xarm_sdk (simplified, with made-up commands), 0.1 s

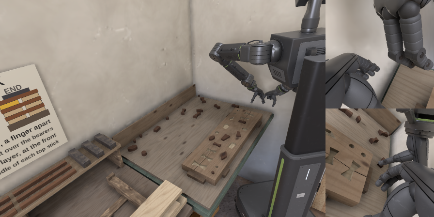R 271 -13 154, 4 3 -100, 86 50 5, 50, tips 13 8 104, 20 70 105, 5 71 106, -9 34 56, -18 33 50. L 371 8 135, 0 0 -100, -26 97 0, 81, tips 13 10 103, 18 -89 104, 3 -90 105, -11 -90 102, -24 -88 86. Base. Camera -842 743 837, 88 -3 -47, -10 -99 -11
right.set_servo_cartesian([270.9, -13.2, 154.0, 177.4, -0.2, 120.2])
right.set_gripper_position(531)
right.move_thumb(13.0, 7.7, 104.2)
right.move_index(20.0, 70.4, 105.2)
right.move_middle(5.0, 71.0, 105.5)
right.move_ring(-8.6, 34.0, 55.7)
right.move_little(-18.3, 32.7, 50.3)
left.set_servo_cartesian([370.7, 7.7, 135.5, 179.9, 0.1, -165.0])
left.set_gripper_position(850)
left.move_thumb(12.7, 10.3, 103.3)
left.move_index(17.7, -89.0, 104.3)
left.move_middle(3.3, -89.5, 105.2)
left.move_ring(-10.5, -90.1, 102.1)
left.move_little(-23.7, -87.9, 85.7)
base.move(0.0, 0.0, 0.0)

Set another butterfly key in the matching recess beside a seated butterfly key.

right.set_servo_cartesian([268.4, -10.0, 154.7, 177.5, 0.0, 120.1])
right.move_thumb(12.7, 8.2, 104.6)
right.move_index(20.0, 70.6, 105.2)
right.move_middle(4.9, 71.1, 105.5)
right.move_ring(-8.7, 34.0, 55.8)
right.move_little(-18.1, 32.7, 50.4)
left.set_servo_cartesian([368.2, 10.8, 136.4, 180.1, 0.2, -165.0])
base.move(0.5, -0.5, 0.0)
